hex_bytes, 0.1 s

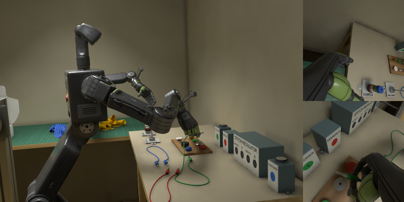R 194 405 1526, 26 92 29, 33 20 -92, 1, tips 17 36 106, 19 57 107, 6 46 61, -10 44 54, -22 43 49. L -44 278 2051, 3 51 -86, -83 -47 -30, 96, tips 15 12 123, 21 -106 124, 4 -106 125, -13 -107 122, -28 -104 102. Base. Camera 471, -1 14 99, 100 5 0

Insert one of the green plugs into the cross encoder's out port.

8677928967C3816921FFF80C8247DA80B7E57E68008008008008008008008008007FD7FD7FD800800800000800800800800800800800800800800800800800800800800800800
